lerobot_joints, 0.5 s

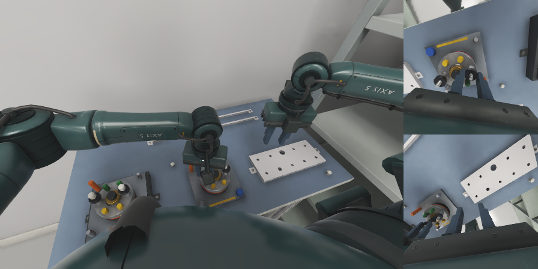R joints 90 83 -91 130 -90 90 -112, 327 -326 169, 0 1 -100, -36 -93 0, 35. L joints 82 -4 -98 94 -99 83 70, 331 -111 87, 0 -1 -100, 47 88 0, 26. Torso joints 464. Base. Camera 105 -26 530, 64 -21 -74, -32 -95 0
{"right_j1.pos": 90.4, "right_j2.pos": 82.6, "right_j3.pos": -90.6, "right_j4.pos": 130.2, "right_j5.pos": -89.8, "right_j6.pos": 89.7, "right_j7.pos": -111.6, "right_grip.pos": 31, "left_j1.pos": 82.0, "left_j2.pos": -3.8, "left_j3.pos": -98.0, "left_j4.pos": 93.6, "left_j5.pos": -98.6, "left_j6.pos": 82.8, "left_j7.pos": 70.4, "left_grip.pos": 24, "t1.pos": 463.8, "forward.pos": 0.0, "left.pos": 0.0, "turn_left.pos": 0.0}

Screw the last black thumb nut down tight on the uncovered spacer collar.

{"right_j1.pos": 90.4, "right_j2.pos": 82.5, "right_j3.pos": -90.6, "right_j4.pos": 130.2, "right_j5.pos": -89.8, "right_j6.pos": 89.8, "right_j7.pos": -111.4, "right_grip.pos": 31, "left_j1.pos": 84.2, "left_j2.pos": -3.7, "left_j3.pos": -100.2, "left_j4.pos": 94.3, "left_j5.pos": -96.6, "left_j6.pos": 80.5, "left_j7.pos": 10.3, "left_grip.pos": 0, "t1.pos": 463.9, "forward.pos": -0.1, "left.pos": 0.0, "turn_left.pos": 0.0}
